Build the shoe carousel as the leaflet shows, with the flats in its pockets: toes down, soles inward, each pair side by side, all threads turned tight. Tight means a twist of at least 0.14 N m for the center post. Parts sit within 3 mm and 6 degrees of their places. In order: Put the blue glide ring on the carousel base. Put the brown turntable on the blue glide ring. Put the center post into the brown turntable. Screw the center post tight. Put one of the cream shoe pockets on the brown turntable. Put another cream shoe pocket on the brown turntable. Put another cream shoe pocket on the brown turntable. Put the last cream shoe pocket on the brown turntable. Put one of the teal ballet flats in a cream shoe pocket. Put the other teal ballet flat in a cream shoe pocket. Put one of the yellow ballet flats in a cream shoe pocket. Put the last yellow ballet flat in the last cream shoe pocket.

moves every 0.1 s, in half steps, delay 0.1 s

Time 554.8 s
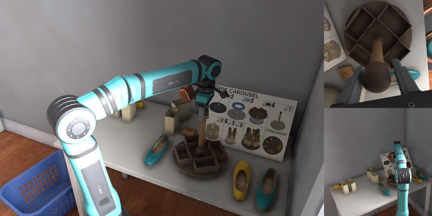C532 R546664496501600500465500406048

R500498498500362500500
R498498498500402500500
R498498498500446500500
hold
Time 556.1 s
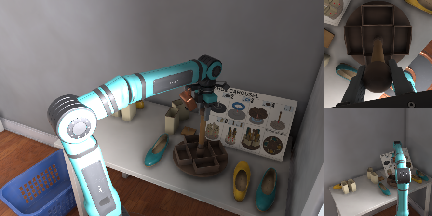C532 R546664496500600500538500408037

R499498497500612500500
R499498498500636500500
R498498498500644500500
R498498496500646500500
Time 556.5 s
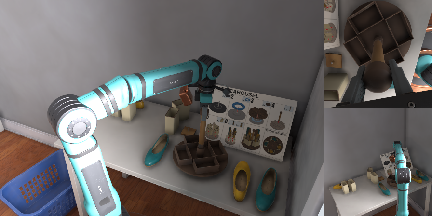C532 R546664496500600500480500402037

R499498496500646500500
R498498497500646500500
R499498496500646500500
R496498495500648500500
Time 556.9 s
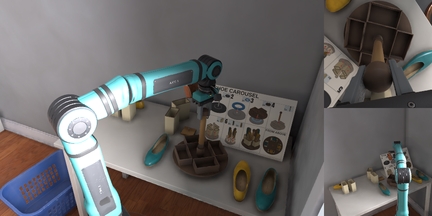C532 R546664496500600500414500449037

R496498494500648500500
R497498495500648500500
R496498494500646500500
R495498495500646500500
